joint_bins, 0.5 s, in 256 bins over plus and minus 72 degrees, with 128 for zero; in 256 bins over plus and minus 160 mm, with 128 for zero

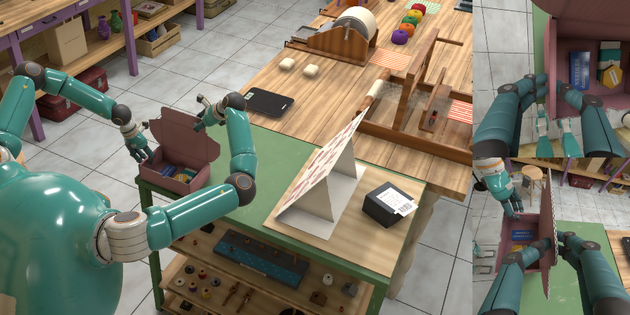R joints 90 48 -45 72 -74 71 -147, 628 -51 1077, 18 71 -68, 97 0 25, 0, tips 0 -7 145, 12 9 147, -12 6 146. L joints 122 55 -117 103 -83 42 -22, 535 114 903, 25 -17 -95, -3 -98 17, 4, tips 0 10 145, 12 -12 146, -12 -12 146. Torso joints 452. Base. Camera -512 -835 2057, 68 37 -63, 50 -87 2

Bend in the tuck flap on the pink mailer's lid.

116 139 127 157 107 98 125 0 128 128 129 128 126 126 128 129 129 128 128 128 128 128 128 128 0 128 128 128 128 128 128 128 128 128 129 128 128 128
